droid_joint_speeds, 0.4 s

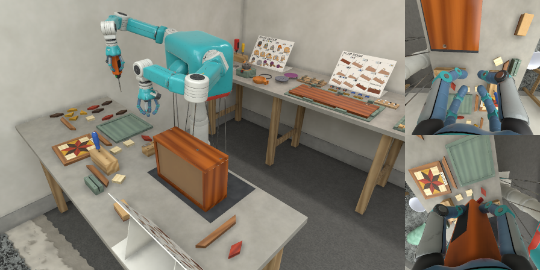R joints 100 57 -75 105 110 -92 -64, 420 -168 450, -1 0 -100, -68 73 1, 35, tips 0 -23 122, 24 0 122, 0 25 123, -24 0 122. L joints 71 65 -58 122 -87 95 133, 384 243 350, 1 0 -100, 46 89 0, 30, tips 0 22 123, 21 0 123, 0 -21 123, -21 0 123. Torso joints 625. Base. Camera 720 1437 967, -39 -76 -52, -88 47 -2

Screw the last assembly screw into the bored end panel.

[0.00, -0.01, 0.00, -0.01, 0.00, 0.00, 0.00, 0.84, 0.000, 0.000, 0.000, 0.000, 0.000, 0.000, 0.000, 0.000, 0.000, 0.000, 0.000, 0.000, 0.00, 0.00, 0.00, -0.01, 0.00, 0.00, -0.01, 0.77, 0.000, 0.000, 0.000, 0.000, 0.000, 0.000, 0.000, 0.000, 0.000, 0.000, 0.000, 0.000, 0.000, 0.004, 0.005, -0.083]
